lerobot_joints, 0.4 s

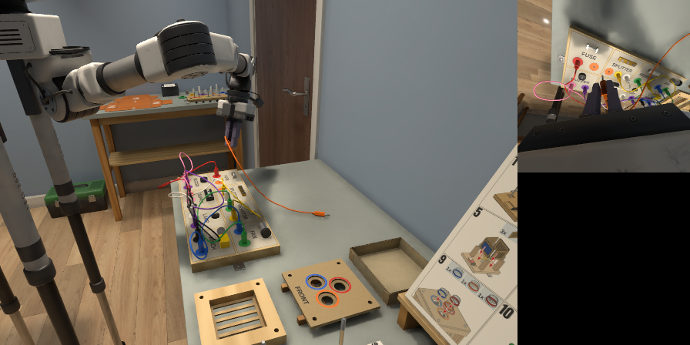R joints 45 107 -97 113 -68 94 28, 628 44 953, -26 -20 -94, 60 -80 1, 12. Torso joints 654. Base. Camera 455 -869 1285, 25 87 -43, 96 -28 -3
{"j1.pos": 44.7, "j2.pos": 107.3, "j3.pos": -97.2, "j4.pos": 113.1, "j5.pos": -67.8, "j6.pos": 93.9, "j7.pos": 28.4, "grip.pos": 11, "t1.pos": 654.2, "forward.pos": 0.0, "left.pos": 0.0, "turn_left.pos": 0.0}

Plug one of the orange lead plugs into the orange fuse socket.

{"j1.pos": 36.9, "j2.pos": 103.1, "j3.pos": -106.5, "j4.pos": 107.4, "j5.pos": -61.2, "j6.pos": 100.4, "j7.pos": 34.4, "grip.pos": 0, "t1.pos": 654.2, "forward.pos": 0.0, "left.pos": 0.0, "turn_left.pos": 0.0}
